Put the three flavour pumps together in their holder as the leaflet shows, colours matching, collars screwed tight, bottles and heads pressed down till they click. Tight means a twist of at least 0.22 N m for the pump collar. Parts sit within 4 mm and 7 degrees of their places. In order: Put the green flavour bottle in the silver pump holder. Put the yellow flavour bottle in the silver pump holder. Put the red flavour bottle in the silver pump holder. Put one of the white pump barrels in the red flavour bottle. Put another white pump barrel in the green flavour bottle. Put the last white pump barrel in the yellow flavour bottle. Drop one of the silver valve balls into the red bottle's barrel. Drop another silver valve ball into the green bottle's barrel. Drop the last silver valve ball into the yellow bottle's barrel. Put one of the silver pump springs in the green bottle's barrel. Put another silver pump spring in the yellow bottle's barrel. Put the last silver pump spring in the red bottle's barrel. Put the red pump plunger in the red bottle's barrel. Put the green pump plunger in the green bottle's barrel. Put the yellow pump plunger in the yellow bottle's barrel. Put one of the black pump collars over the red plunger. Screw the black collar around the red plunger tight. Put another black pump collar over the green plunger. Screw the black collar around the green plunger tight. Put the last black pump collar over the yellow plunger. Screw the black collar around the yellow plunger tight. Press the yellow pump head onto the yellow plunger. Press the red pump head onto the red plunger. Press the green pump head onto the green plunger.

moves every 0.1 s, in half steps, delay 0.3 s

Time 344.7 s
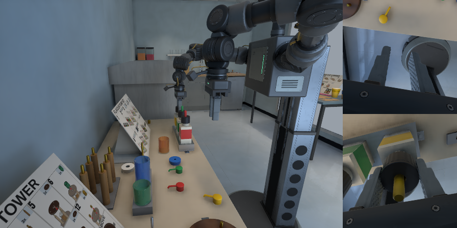C517 R512583538500600500488500599047e541491586 L536550398500600500496500600028e584470363

R500500500500518500500
R500500500500524500500
R500500500500522500500
R500500500500516500500
hold
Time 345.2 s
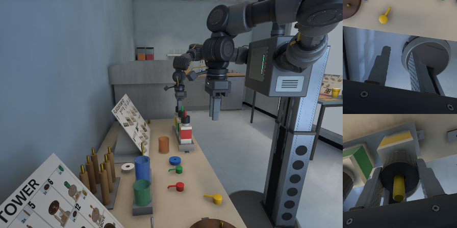C517 R512583538500600500495500600047e541492586 L536550398500600500496500600028e584470363

hold
R500500500500504502517 L492516499500508500520
R500500500500502502500 L482538498500516500500
R500492500500490500500 L468568496500528500500
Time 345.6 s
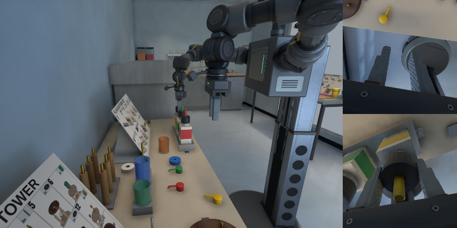C517 R512583538500600500503500600047e541492586 L536550398500600500496500600028e584470363

R500484500500478500500 L456590496500538500500
R500468500500480500500 L450602495500544500500
R500456502e506452499 L448604495500546500500e449556519
R501434506e512432502 L448604495502546502500e451572518
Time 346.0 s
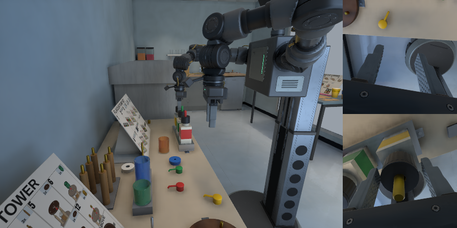C517 R512582538500600500498500600064e542491587 L531560397500600500511500599048e577474365

R504420517e516430514 L448604495502546502500e455580518
R508426542 L448606493500546502500e452572530
R513446570e528450560 L450602495500546502500e453562536
R519462597e537450580 L452596497500544502500e457564534
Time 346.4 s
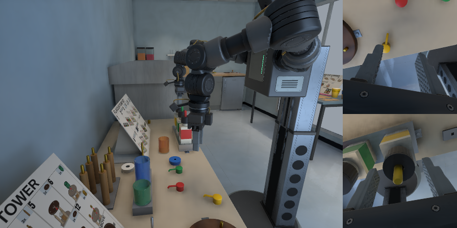C517 R512571539499600500492500600064e544479588 L520581396501600500542500591048e566488369

R531468613e546458595 L456584500500538502500e465562534
R545472613 L468562500500528502500e474546529
R556470607e559480603 L482538500500518502500e485524518
R567470602e565480602 L492516497
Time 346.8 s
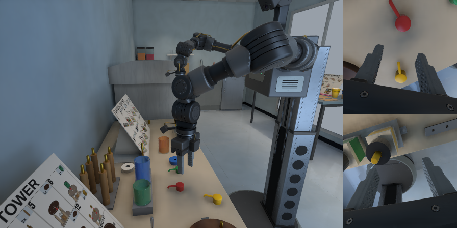C517 R515560555499600500492500600064e551470604 L510602395501600500568499574048e557501377

R574470595e570476594
R578480581e572474577
R570478566e569472560
R552484546
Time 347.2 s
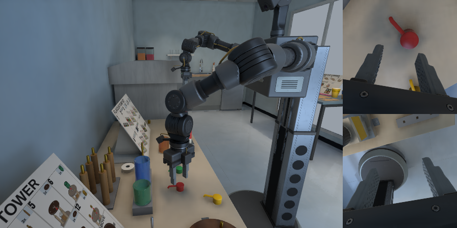C517 R526554576499600500492500600064e565466625 L507609395500600500575500566048e555504380

R532490529
R514496512
hold
R500500500
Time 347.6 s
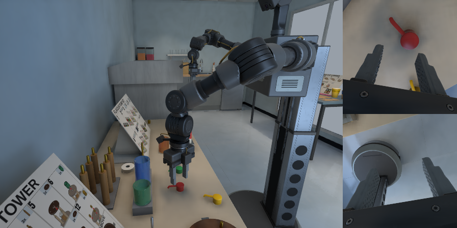C517 R539551589499600500492500600064e576462636 L507609395500600500575500566048e555504380

L500500500
B499500501
B490500507
B476500519
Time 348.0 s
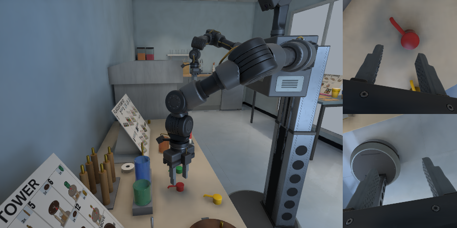C517 R540550590500600500492500600064e576462636 L507609395500600500575500566048e555504380

B462499530
L513494496 B457499534
R513492494 B461499529
L502498500 B474499519
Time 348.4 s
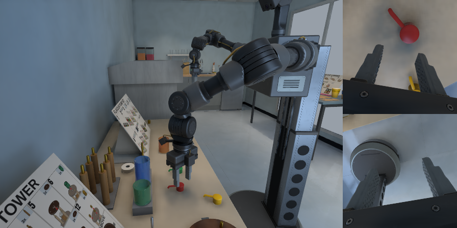C517 R542551586501600500489500599064e579462632 L515610390501600499573500568048e569504375

R489508507 L489504505
hold
L487506504
L500500500500500500500
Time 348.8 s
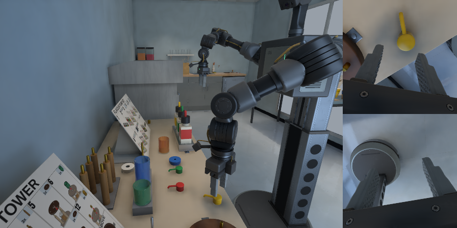C517 R554549576499600500481499598064e583462627 L542608379499600500568501574048e590504370

hold
hold
hold
hold
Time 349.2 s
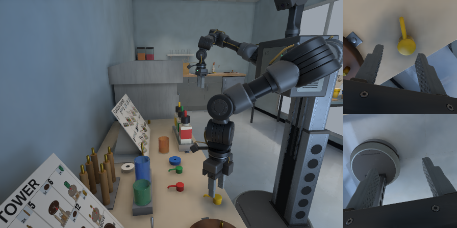C517 R551551578500600500482500598064e583462627 L539609380500600500568500573048e589504370

hold
hold
L504498501500484500500
L504498503500466500500
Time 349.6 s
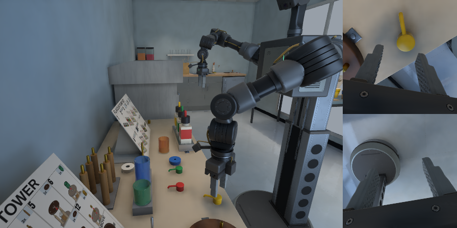C517 R552551578500600500482500598064e583462627 L539609380500600500568500573048e589504370

L501500506500440500500
L501500510500422500500
L503500510500416500500
L503500508500422500500
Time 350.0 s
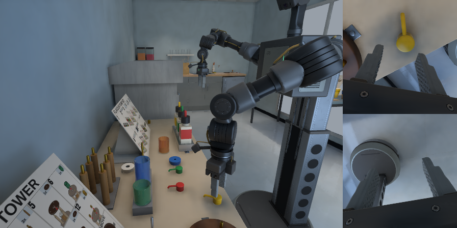C517 R552550578500600500482500598064e583462627 L540609381500600500555500583048e589505370

L501500506500442500500
L501500504500464500500
L500500502500484500500
L500500500500494500500
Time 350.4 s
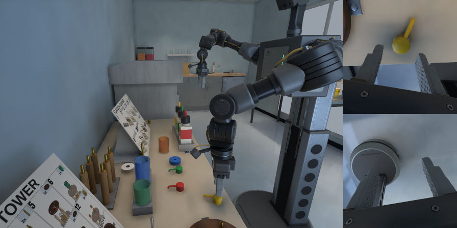C517 R552550578500600500482500598064e583462627 L540609383500600500502500600048e590508369

hold
hold
L500512500
L500528500
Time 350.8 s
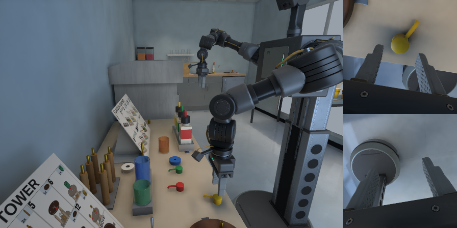C517 R552550578500600500482500598064e583462627 L540609383500600500491500600048e590509369

L500546500
L500554500
L500546500
L500528500
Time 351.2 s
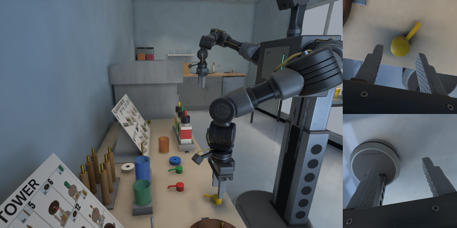C517 R552550578500600500482500598064e583462627 L540614383500600500491500600048e590512370

L500512500
hold
hold
hold
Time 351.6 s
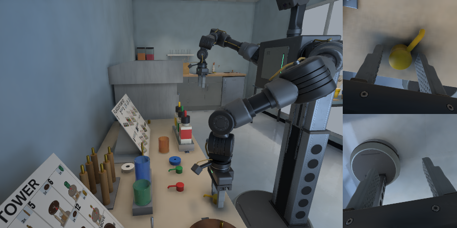C517 R552550578500600500482500598064e583462627 L540621383500600500491500600048e588516372

L500500500500500500474
hold
hold
hold
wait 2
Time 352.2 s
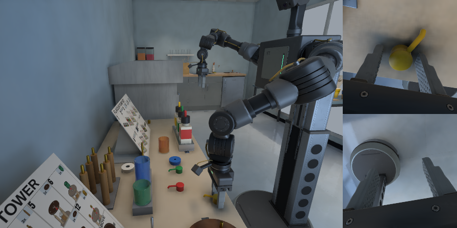C517 R552550578500600500482500598064e583462627 L540621383500600500491500600037e589516372

L500490502500500500491
L500474502
L498462512500506500500
L494460529500518500500e496466501
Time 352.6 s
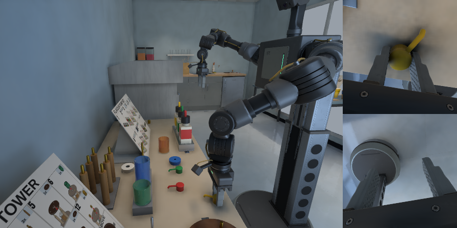C517 R552550578500600500482500598064e583462627 L540621383500600500491500600030e589516372

L489456553500534500500
L484450572500546500500
L482446584500554500500
L482446586500556500500
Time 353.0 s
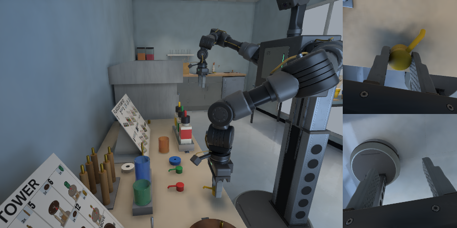C517 R552550578500600500482500598064e583462627 L539613388500600500503500600030e587510372

L482444588500556498500
L484446589500554498500
L482446588500554500500
L482444588500556500500
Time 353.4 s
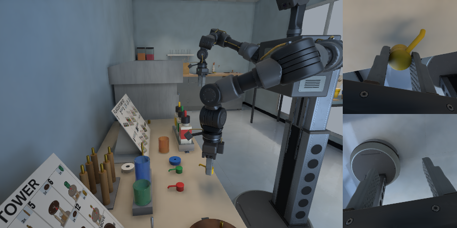C517 R552550578500600500482500598064e583462627 L535601406500600500542500591030e581503379

L482444588500556500500
L482446586500554500500
L482446588500554498500e469454562
L482444588500556498500e470452569
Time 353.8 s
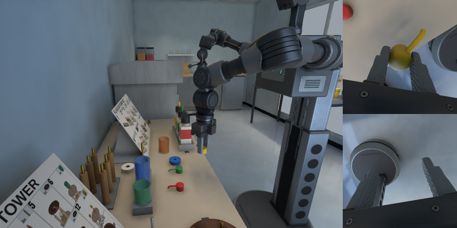C517 R552550578500600500482500598064e583462627 L531590424499600500574501568030e573495389

L482444588500556500500e474454571
L482444588500556500500
L482446586500554500500
L482444586502554500500
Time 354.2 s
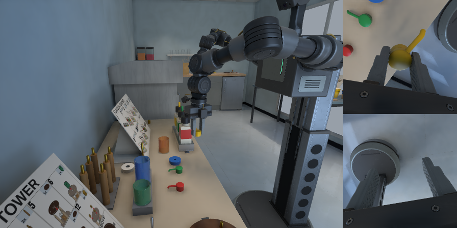C517 R552550578500600500482500598064e583462627 L527579442500600500594500534030e567486403

L482448588502556500500
L482452590500558500500
L481460592500558500500
L481472596500560500500
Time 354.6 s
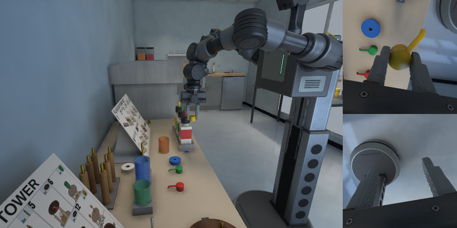C517 R552550578500600500482500598064e583462627 L523568460500600500600500495030e564478419

L481482592500558500500
L482490584500554500500
L487494567500542502500
L492498545500530502500
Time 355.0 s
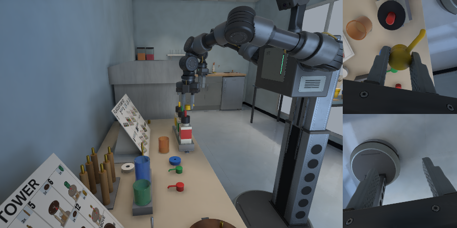C517 R552550578500600500482500598064e583462627 L519561480500600500589500454030e563473439

L495498524502516500500
L497498508502506500500
hold
hold
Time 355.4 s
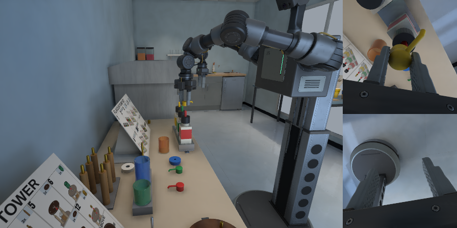C517 R552550578500600500482500598064e583462627 L517560490500600500576500435030e563473451

L500500500
B501500496
B504500483
B508500465
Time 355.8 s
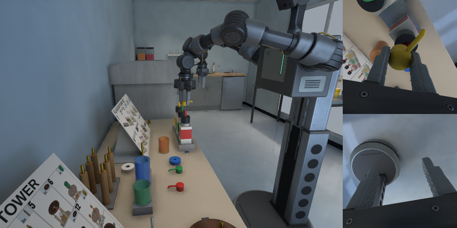C517 R552550578500600500481500598064e583462627 L517560490500600500576501435030e563473451

R499502504 L499500506498502500500 B511500450
R501502508 B513499441
B514499438
B514499439
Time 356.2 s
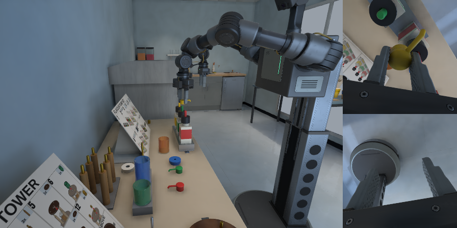C517 R557550588500600500491500600064e592462635 L513560504500600501569501427030e556473462

B512499447
B509500460
R499498496 B505500476
L501500496
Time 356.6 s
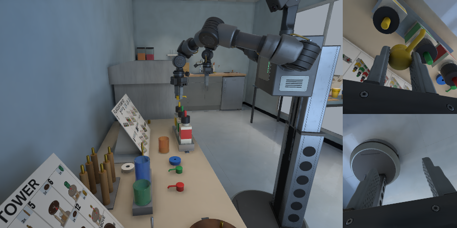C517 R568551608500600500509500600064e611463647 L510560533500600500555500416030e544473483

R499500496 L501500494
hold
hold
R500500500
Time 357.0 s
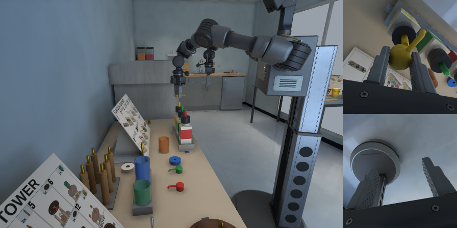C517 R570551611500600500512500599064e614463649 L510561539500600500551500414030e542473487

hold
hold
hold
hold
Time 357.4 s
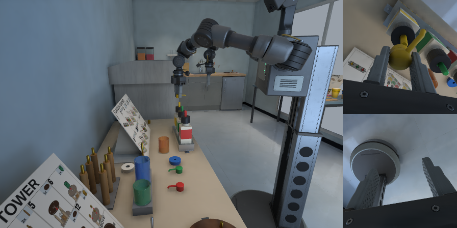C517 R570551611500600500513500599064e615463649 L510561539500600500551500414030e542473488

L497504490
L497510481500498500500
hold
hold
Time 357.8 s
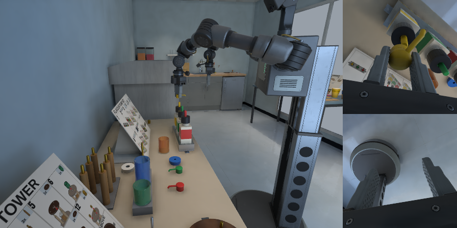C517 R570550611500600500513500599064e615463649 L510561539500600500551500414030e542473487

L500500498
hold
L502502500
L508510503500498498500
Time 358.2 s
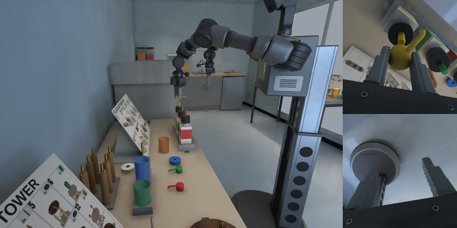C517 R570550611500600500513500599064e615463649 L509562537500600500552500414030e541473485

L515520508
L513522506500498500500
L506518503
L500516500
